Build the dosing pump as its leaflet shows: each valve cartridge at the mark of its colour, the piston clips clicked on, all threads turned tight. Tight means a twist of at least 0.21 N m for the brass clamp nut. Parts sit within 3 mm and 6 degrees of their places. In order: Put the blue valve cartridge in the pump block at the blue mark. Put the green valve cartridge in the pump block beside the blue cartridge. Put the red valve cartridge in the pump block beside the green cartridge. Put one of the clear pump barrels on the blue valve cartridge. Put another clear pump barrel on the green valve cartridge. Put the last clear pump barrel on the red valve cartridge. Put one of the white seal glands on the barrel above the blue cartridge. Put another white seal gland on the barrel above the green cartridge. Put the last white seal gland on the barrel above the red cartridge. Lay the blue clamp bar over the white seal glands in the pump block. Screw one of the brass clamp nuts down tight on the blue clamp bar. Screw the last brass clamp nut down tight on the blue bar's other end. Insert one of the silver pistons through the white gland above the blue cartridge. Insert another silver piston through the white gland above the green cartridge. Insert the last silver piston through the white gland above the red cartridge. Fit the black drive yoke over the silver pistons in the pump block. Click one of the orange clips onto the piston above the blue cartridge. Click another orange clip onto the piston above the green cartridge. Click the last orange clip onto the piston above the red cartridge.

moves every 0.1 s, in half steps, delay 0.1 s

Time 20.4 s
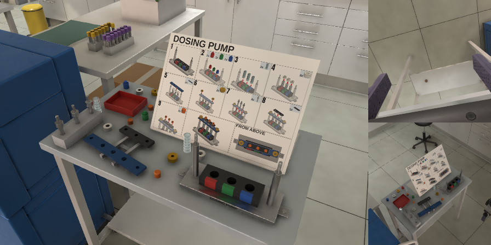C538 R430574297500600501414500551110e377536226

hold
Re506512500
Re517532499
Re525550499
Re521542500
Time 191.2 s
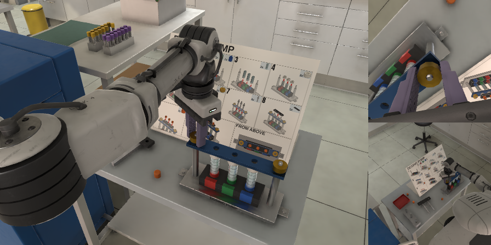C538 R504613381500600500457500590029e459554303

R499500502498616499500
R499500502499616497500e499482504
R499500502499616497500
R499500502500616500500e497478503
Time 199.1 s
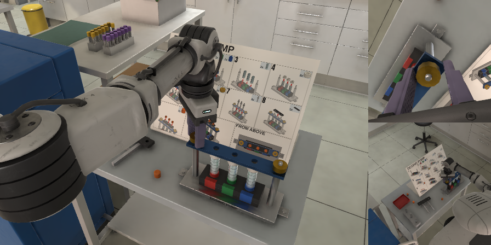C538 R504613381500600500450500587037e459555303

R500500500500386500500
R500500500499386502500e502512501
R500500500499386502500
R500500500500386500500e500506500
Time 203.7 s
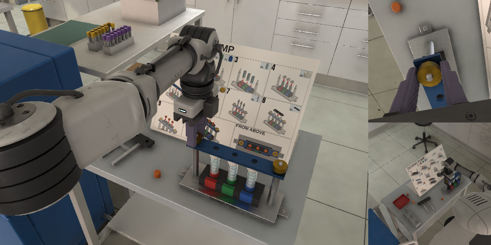C538 R504613381500600500563500578029e458551303

R499498502500616500500
R499498502501600498510e497478503
R499498502500526500508
R499498502500446500500
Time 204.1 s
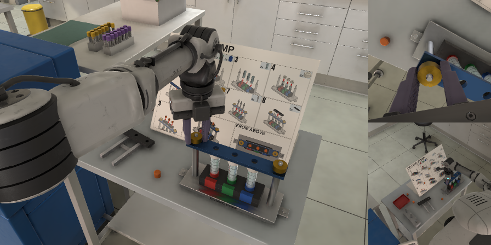C538 R504613381500600500599500516029e458547303

R499498502500402500500e503516499
R499498502500390500500
R498500499499390502500e503514499
R501500498499392502500
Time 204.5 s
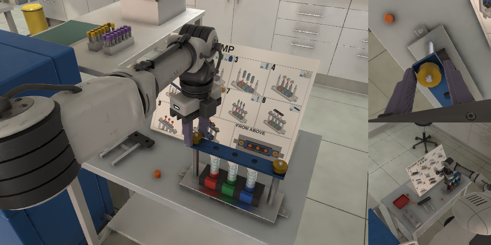C538 R504613381500600500560500580037e458551303

R501500498499392502500e501510498
R500502500499392502500
R500500500500392500500
R500500500502392501500e503516499
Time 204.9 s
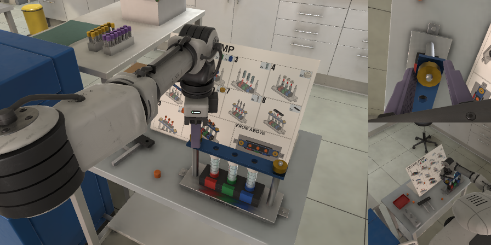C538 R504613381500600500487500599037e459554303

R500500500499392502500
R500500500499392502500e502508501
R500502500500390500500
R500500500502390501500e501508498
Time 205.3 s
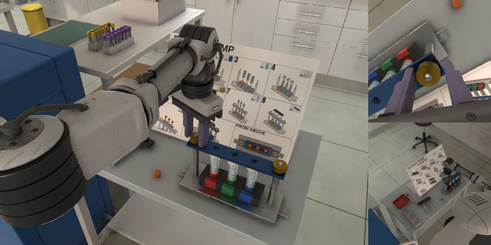C538 R504613381500600500428500570037e459556303

R500500500499392502500
R500500500499398502484e501504503
R500500500500428500500
R500500500500464500500
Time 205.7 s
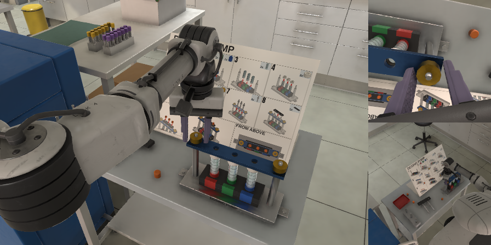C538 R504613381500600500400500503037e459557303

R500500500500488500500
hold
hold
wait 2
R500500500500544500490
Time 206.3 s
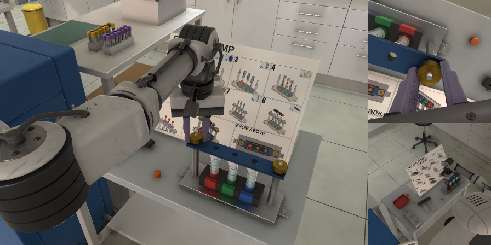C538 R504613381500600500400500494029e459558303

R500500500500588500500e500492500
R500500500501608498500
R498500499501610498500e498486499
R498500499500610500500
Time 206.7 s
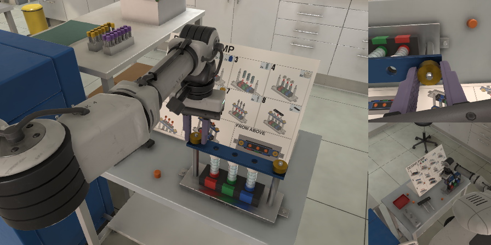C538 R505613381500600500409500541029e459557303

R498500499498610499500e499486502
R497500501498610499500
R497500501500610500500e499484502
R499500502501610498500
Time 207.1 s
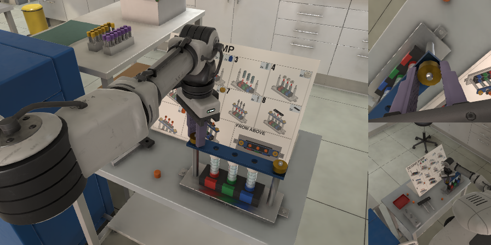C538 R504613381500600500474500597028e459554303

R499500502501610498500e497482501
R499500502501610498500
R499500502500610500500e497484501
R499500502501610498500
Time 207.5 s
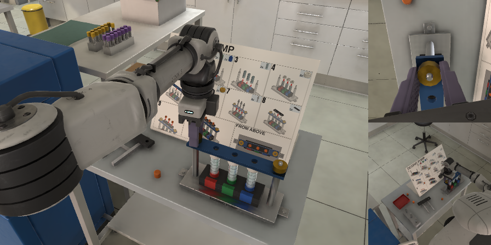C538 R504613381500600500541500591027e458551303

R499500502501610498500e497482501
R499500502501612498500
R499500502501596498510e497482503
R499500502500524500500
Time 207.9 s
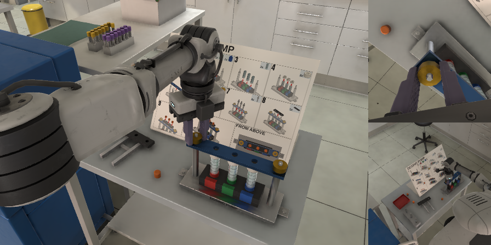C538 R504613381500600500594500535027e458548303

R499500502500442500500
R499500502500398500500e503516497
R500500500500388500500
R501498498500388500500e501512496
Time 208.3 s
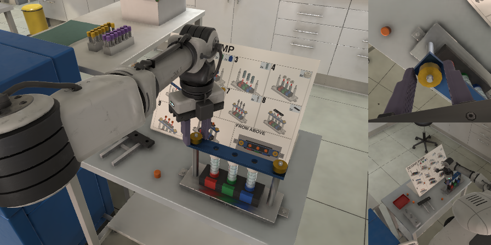C538 R504613381500600500585500552037e458549303

R500500500499388502500
R500500500499390502500e503512499
R500500500499390502500
R500500500502390501500e501510498
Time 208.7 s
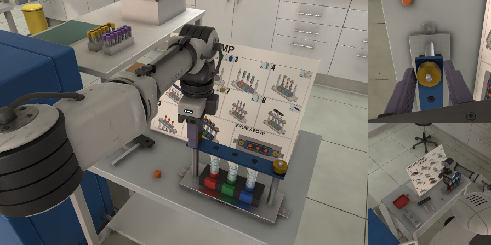C538 R504613381500600500513500599037e459553303

R500500500502388501500
R500500500500388500500
R500500500500388500500e502510501
R500500500499390502500
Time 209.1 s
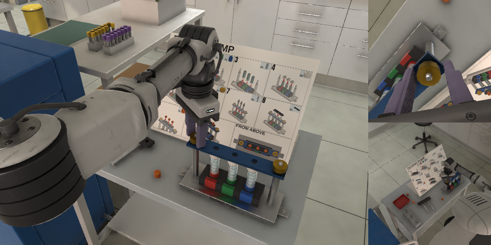C538 R504613381500600500447500585037e459555302

R500500500499390502500
R500500500500390500500e502510501
R500500500500388500500
R500500500500388500500e500504500
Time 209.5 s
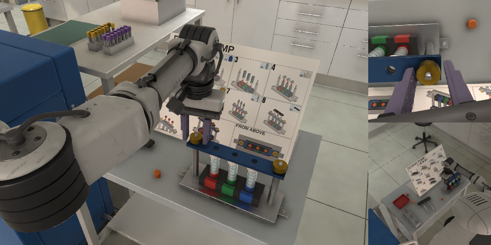C538 R504613381500600500402500522037e459558302

R500502500499388502500
R500500500500390500500e502506501
R500500500500390500500
R500500500500390500500e500506500
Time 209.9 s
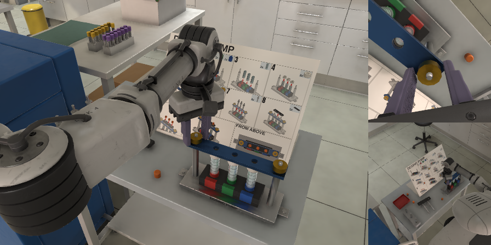C538 R504613381500600500422500438037e459560302

R500502500499394502483
R500500500499426502500
R500498500500464500500
R499500502502488501500
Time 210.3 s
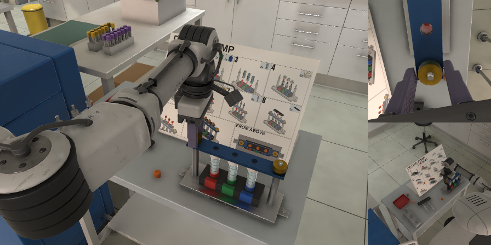C538 R504613381500600500470500405030e459561303

hold
hold
hold
hold
R501500503501532498500e500490500
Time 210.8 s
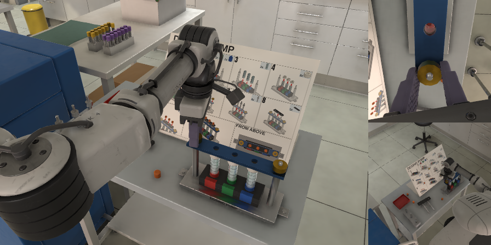C538 R504613381499600500475500403029e459561303

R501500503501564498500
R501500503501582498500
R499500502500584500500e499490502
R499500502500584500500
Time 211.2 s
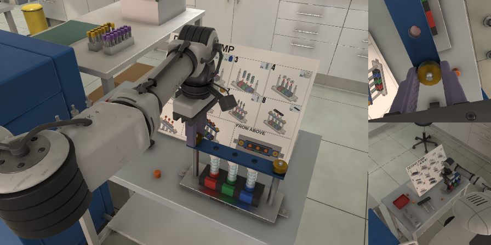C538 R504613381500600500432500427029e459560302

R499500502500582500500
R499500502500576500500
R500500500500570500500e500492500
R500498500500568500500
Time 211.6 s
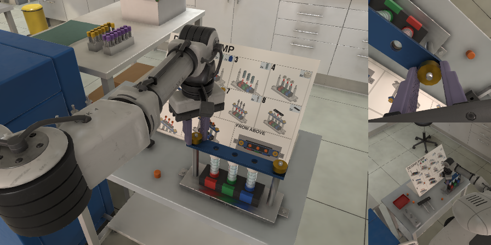C538 R504613381500600500406500467029e459559303

R500498500500566500500
R500500500500566500500e500492500
R498500499498566499500
R498500499498566499500
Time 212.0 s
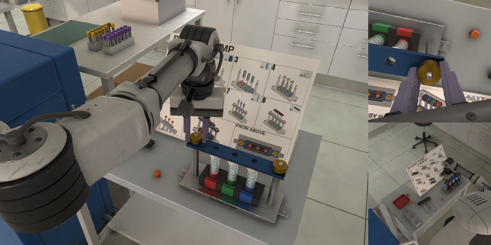C538 R504613381500600501401500514028e459558303

R498500499500566500500
R498500499500566500500e498490499
R498500499500566500500
R498500499498566499500
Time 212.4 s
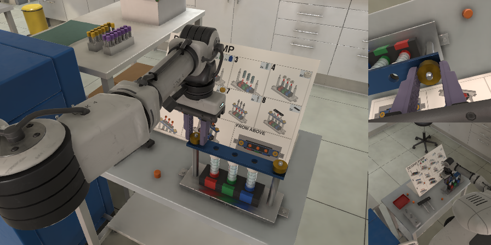C538 R505613381500600500418499558027e459557303

R498500499498566499500
R498500499499566497500e500490500
R497498501501566498500
R497498501500564500500
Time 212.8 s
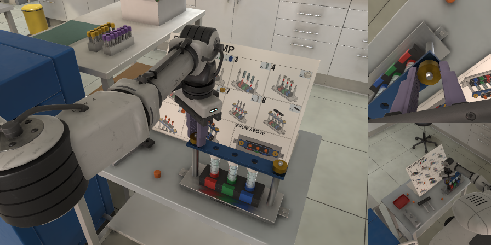C538 R505613381500600500459500591028e459555303

R496498501500564500500e499490502
R496498501500566500500
R496498501500564500500
R500500500500486500500e500500500
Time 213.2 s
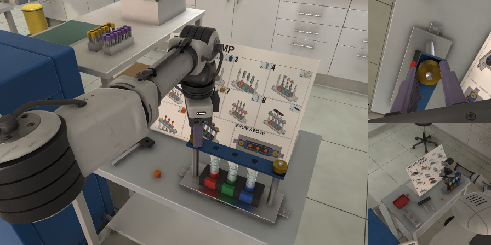C538 R505613381500600500498500600028e459554303

hold
hold
hold
hold
R500496500500514500500
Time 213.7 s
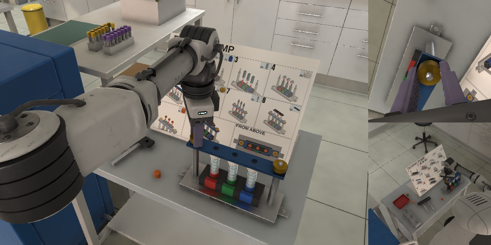C538 R505613381500600500486500599027e458554303

R500496500500528500500
R500496500500524500500
hold
hold
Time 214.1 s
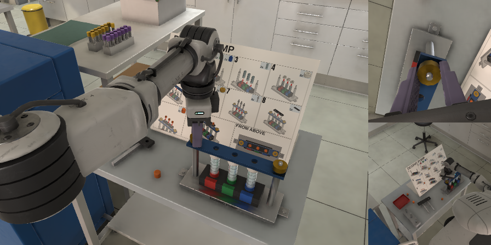C538 R505613381500600501499499600028e458554302

R500500500500500500500
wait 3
R500500500500500500511
R500498500
R500496500500502500500
hold
R500498500500502500500
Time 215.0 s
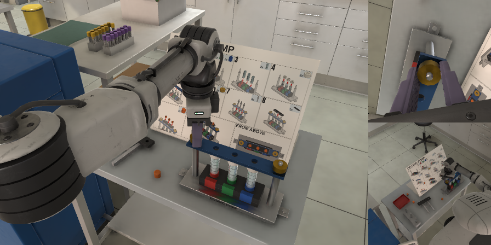C538 R505612381500600501499499600039e458554302

R500500500
hold
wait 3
R500484500498500499500
R497468501
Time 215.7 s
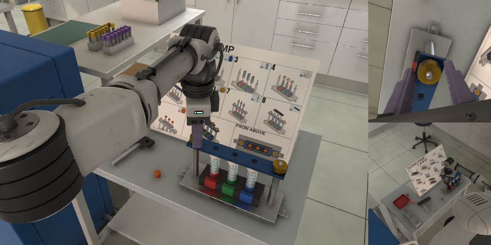C538 R505612381500600501500499600038e458554303

R480460511
R457466522
R431476540e498478506
R413488551e501478511
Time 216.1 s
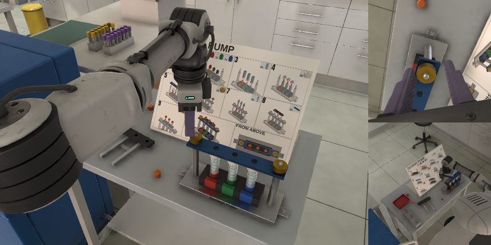C538 R499605384500600500500500600038e458550303

R401496557e505484516
R399500557e507488523
R401504557e510490528
R401506557e512488535
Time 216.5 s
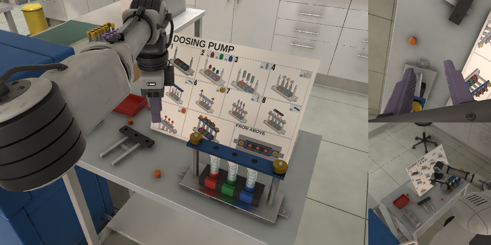C538 R476604396501600499500501600038e459546308

R398508559
R399510557502498501500
R399512557e518494558
R401512557e517490568
